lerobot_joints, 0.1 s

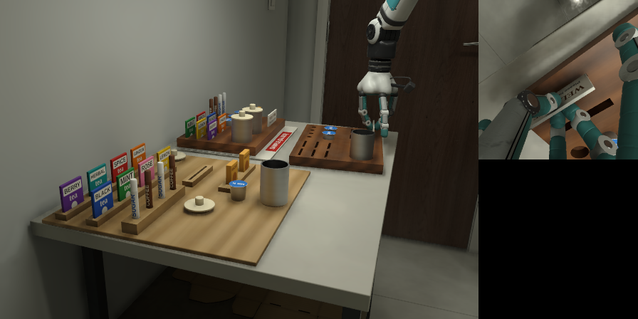R joints 54 50 91 1 41 -58, 402 -463 856, 0 3 -100, 100 6 0, 2, tips 0 -8 147, 90 -29 145, 6 7 148, -6 8 148, -89 -29 145. Torso joints 731. Base. Camera 329 819 1174, 33 -89 -33, -94 -35 1
{"j1.pos": 53.9, "j2.pos": 49.7, "j3.pos": 91.0, "j4.pos": 1.1, "j5.pos": 40.7, "j6.pos": -58.4, "grip.pos": 1, "thumb_x.pos": 0.0, "thumb_y.pos": -8.4, "thumb_z.pos": 146.5, "index_x.pos": 89.7, "index_y.pos": -29.1, "index_z.pos": 144.7, "middle_x.pos": 6.2, "middle_y.pos": 6.9, "middle_z.pos": 148.0, "ring_x.pos": -6.2, "ring_y.pos": 7.5, "ring_z.pos": 147.6, "little_x.pos": -89.0, "little_y.pos": -29.1, "little_z.pos": 144.9, "t1.pos": 731.3, "forward.pos": 0.0, "left.pos": 0.0, "turn_left.pos": 0.0}

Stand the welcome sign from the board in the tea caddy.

{"j1.pos": 53.9, "j2.pos": 49.7, "j3.pos": 91.0, "j4.pos": 1.1, "j5.pos": 40.6, "j6.pos": -58.4, "grip.pos": 0, "thumb_x.pos": 0.0, "thumb_y.pos": -4.0, "thumb_z.pos": 144.6, "index_x.pos": 89.8, "index_y.pos": -29.1, "index_z.pos": 144.8, "middle_x.pos": 1.8, "middle_y.pos": 0.8, "middle_z.pos": 144.5, "ring_x.pos": -1.7, "ring_y.pos": 2.4, "ring_z.pos": 144.7, "little_x.pos": -89.7, "little_y.pos": -29.4, "little_z.pos": 144.8, "t1.pos": 731.2, "forward.pos": -0.1, "left.pos": -0.1, "turn_left.pos": 0.0}
